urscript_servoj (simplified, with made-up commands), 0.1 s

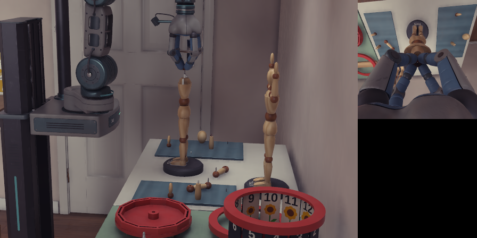R joints 56 -48 -4 94 1 90 -50, 452 -184 360, 0 0 -100, 76 65 0, 11, tips 0 -13 157, 15 0 157, 0 16 157, -15 0 157. Torso joints 587. Base. Camera 620 -1902 631, -10 96 -25, 99 11 1
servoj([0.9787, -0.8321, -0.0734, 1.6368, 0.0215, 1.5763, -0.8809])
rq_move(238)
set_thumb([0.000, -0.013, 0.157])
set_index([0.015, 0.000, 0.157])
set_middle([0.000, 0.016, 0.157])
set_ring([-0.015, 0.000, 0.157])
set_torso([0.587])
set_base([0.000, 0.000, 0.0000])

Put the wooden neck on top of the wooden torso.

servoj([1.1444, -1.0373, 0.0109, 1.5571, -0.0088, 1.5703, -0.8104])
rq_move(255)
set_thumb([0.000, -0.006, 0.153])
set_index([0.003, 0.000, 0.151])
set_middle([0.000, 0.005, 0.151])
set_ring([-0.004, 0.000, 0.151])
set_base([0.000, 0.000, -0.0002])
